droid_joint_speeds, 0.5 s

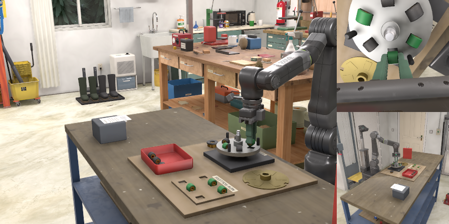R joints -19 12 92 0 76 74, 437 64 1182, 0 0 -100, -82 -58 0, 19. Torso joints 527. Base. Camera 1196 1336 1705, -32 -91 -27, -94 34 -3

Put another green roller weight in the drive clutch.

[0.00, 0.01, 0.04, 0.00, -0.05, 0.00, 1.00, 0.000, 0.000, 0.000, 0.000]
